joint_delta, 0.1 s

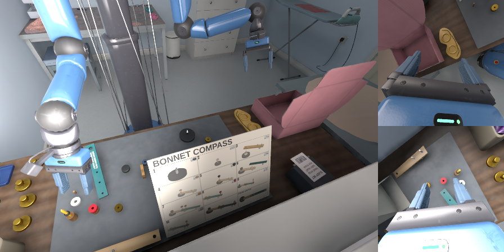R joints 15 4 90 -8 -70 -160, 530 -365 184, 36 -24 -90, -55 -84 0, 59. L joints 51 1 111 26 -94 83, 415 473 288, 51 -7 -86, -69 -63 -36, 94. Torso joints 845. Base. Camera 855 -206 689, -54 38 -75, 53 85 4

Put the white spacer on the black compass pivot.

R549472474488574503495 L499500500499500500500 B500500500
